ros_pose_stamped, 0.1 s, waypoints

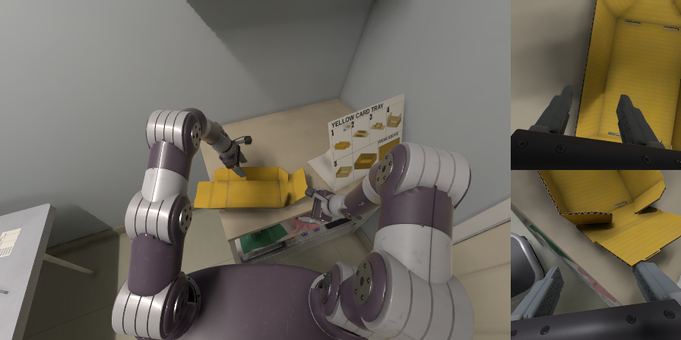R 379 -195 60, 45 35 -82, 89 -30 35, 94. L 552 47 78, 8 -40 -91, -100 1 -9, 60. Base. Camera 17 -1 737, 62 0 -78, -1 -100 0
right_pose: {position: {x: 0.3794, y: -0.1955, z: 0.0604}, orientation: {x: 0.749, y: 0.592, z: 0.298, w: 0.001}}
right_gripper: {position: 0.0940}
left_pose: {position: {x: 0.5520, y: 0.0469, z: 0.0783}, orientation: {x: 0.681, y: -0.702, z: 0.175, w: 0.113}}
left_gripper: {position: 0.0604}
base: {forward: 0.0000, left: 0.0000, turn_left: 0.000}

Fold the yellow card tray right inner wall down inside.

right_pose: {position: {x: 0.3872, y: -0.1709, z: 0.0595}, orientation: {x: 0.758, y: 0.580, z: 0.299, w: 0.011}}
left_pose: {position: {x: 0.5614, y: 0.0279, z: 0.0343}, orientation: {x: 0.679, y: -0.702, z: 0.179, w: 0.114}}
left_gripper: {position: 0.0264}
base: {forward: -0.0001, left: 0.0000, turn_left: 0.000}
